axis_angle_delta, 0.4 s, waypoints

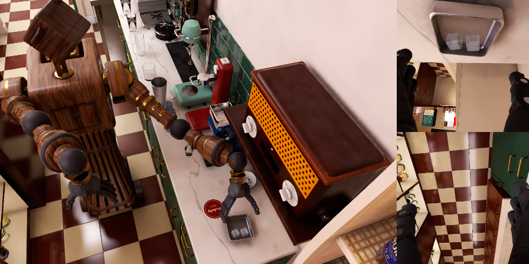R 666 37 343, 0 0 -100, 0 100 0, 126, tips 0 -75 145, 23 74 147, 0 74 147, -23 74 147. L 779 576 108, 61 -9 -79, 14 99 0, 126, tips 0 76 145, 23 -74 146, 0 -74 147, -23 -74 147. Camera 1214 190 1297, -59 23 -77, 32 95 4

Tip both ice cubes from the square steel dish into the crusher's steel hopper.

right position: 0.0 0.0 0.0
left position: 1.8 -0.3 -3.7; rotation: 0.94 -0.10 -0.34 0.1; thumb: 0.0 -0.2 0.0; index: 0.0 0.2 0.0; middle: 0.0 0.1 0.0; ring: 0.0 0.2 0.0
